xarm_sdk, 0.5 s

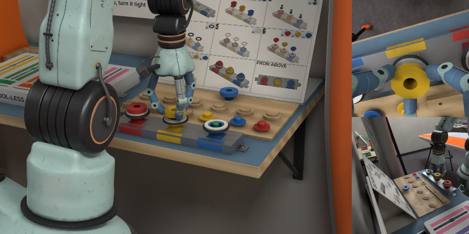R 305 104 918, 0 0 -100, 49 87 0, 39, tips 0 -28 146, 24 14 146, -24 13 146. Camera -546 -739 1431, 65 64 -41, 69 -72 -4
arm.set_servo_cartesian([305.2, 104.5, 918.1, 179.9, 0.1, 150.4])
arm.set_gripper_position(233)
arm.move_thumb(0.0, -27.7, 145.8)
arm.move_index(23.9, 13.8, 145.7)
arm.move_middle(-23.7, 13.5, 146.0)

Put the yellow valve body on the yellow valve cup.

arm.set_servo_cartesian([305.6, 104.8, 914.8, 180.0, 0.1, 124.5])
arm.set_gripper_position(145)
arm.move_thumb(0.0, -12.6, 140.2)
arm.move_index(5.0, 2.6, 136.7)
arm.move_middle(-4.4, 2.2, 136.6)
